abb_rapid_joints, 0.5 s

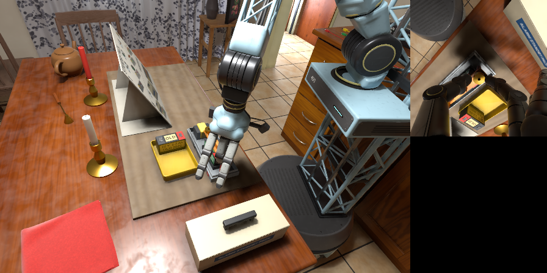R joints 7 36 40 122 -40 36 0, 546 240 107, 0 0 -100, 48 88 0, 28, tips 0 -27 176, 30 124 157, 0 24 178, -30 125 157. Torso joints 469. Camera 681 741 648, -10 -72 -68, -100 7 7
MoveAbsJ [6.9,35.6,40.4,121.8,-39.6,36.3,-0.1], vmax, fine, tool0;
g_MoveTo 27.8;
Set_thumb [0.0,-27.1,175.6];
Set_index [30.3,124.2,157.3];
Set_middle [0.0,24.0,178.3];
Set_ring [-30.3,124.7,156.6];
Set_torso [469.1];

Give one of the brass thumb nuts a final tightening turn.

MoveAbsJ [6.5,35.9,39.9,121.9,-40.1,35.8,0.3], vmax, fine, tool0;
g_MoveTo 2.8;
Set_thumb [0.0,-14.5,172.3];
Set_index [30.3,119.2,161.3];
Set_middle [0.0,3.8,171.5];
Set_ring [-30.3,120.2,160.6];
